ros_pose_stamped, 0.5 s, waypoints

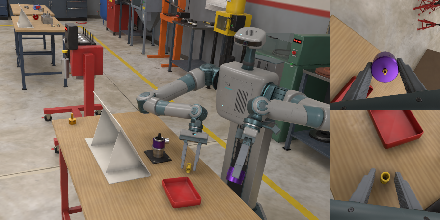R 586 97 27, 48 30 -82, 54 -84 1, 46. L 713 405 202, 53 14 -84, 73 43 53, 57. Base. Camera 1651 908 850, -68 -63 -38, -70 71 8
right_pose: {position: {x: 0.5860, y: 0.0972, z: 0.0265}, orientation: {x: -0.916, y: -0.272, z: -0.285, w: 0.081}}
right_gripper: {position: 0.0459}
left_pose: {position: {x: 0.7131, y: 0.4053, z: 0.2023}, orientation: {x: 0.496, y: 0.821, z: 0.202, w: 0.198}}
left_gripper: {position: 0.0571}
base: {forward: 0.0000, left: 0.0000, turn_left: 0.000}

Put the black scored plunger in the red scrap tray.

right_pose: {position: {x: 0.5868, y: 0.0874, z: 0.0705}, orientation: {x: -0.917, y: -0.263, z: -0.288, w: 0.083}}
right_gripper: {position: 0.0598}
left_pose: {position: {x: 0.7130, y: 0.4052, z: 0.2027}, orientation: {x: 0.496, y: 0.821, z: 0.202, w: 0.199}}
left_gripper: {position: 0.0472}
